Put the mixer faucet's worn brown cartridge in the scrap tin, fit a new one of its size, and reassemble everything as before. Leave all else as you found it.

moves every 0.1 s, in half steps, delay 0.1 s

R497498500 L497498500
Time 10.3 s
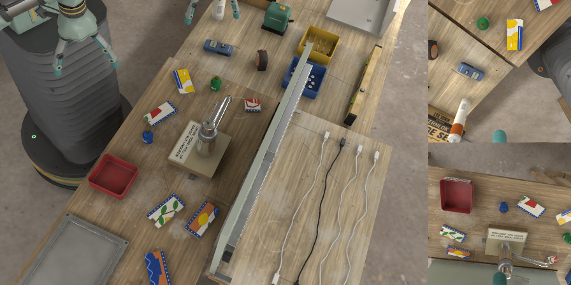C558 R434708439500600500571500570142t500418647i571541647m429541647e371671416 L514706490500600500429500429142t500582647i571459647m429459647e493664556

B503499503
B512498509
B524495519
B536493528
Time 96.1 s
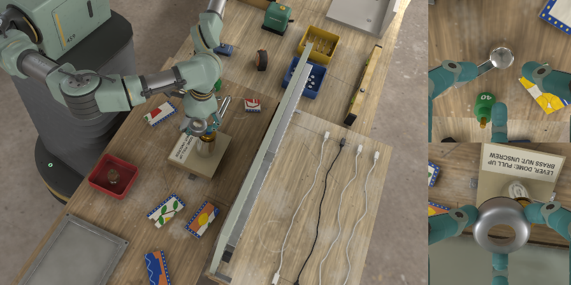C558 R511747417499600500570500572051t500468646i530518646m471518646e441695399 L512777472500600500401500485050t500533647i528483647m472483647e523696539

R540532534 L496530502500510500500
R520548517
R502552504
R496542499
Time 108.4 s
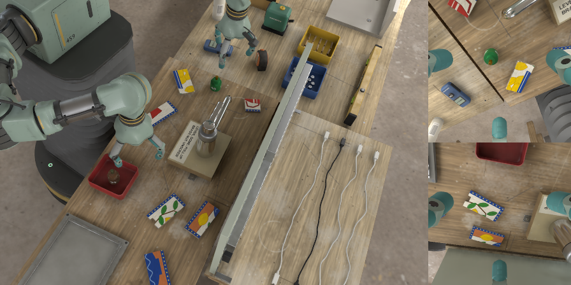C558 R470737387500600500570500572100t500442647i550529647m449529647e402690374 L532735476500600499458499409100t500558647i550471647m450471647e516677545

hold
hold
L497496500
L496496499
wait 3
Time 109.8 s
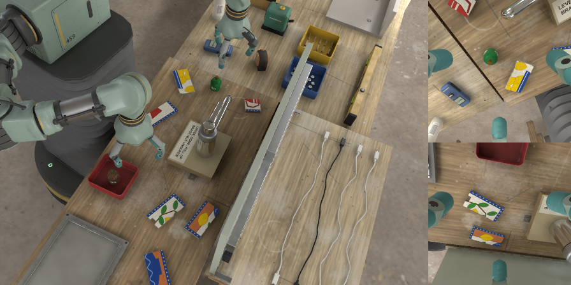C558 R470737387500600500570500572100t500442647i550529647m449529647e402690374 L532734476500600500458500409100t500558647i550471647m450471647e516677545

hold
hold
hold
hold
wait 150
done
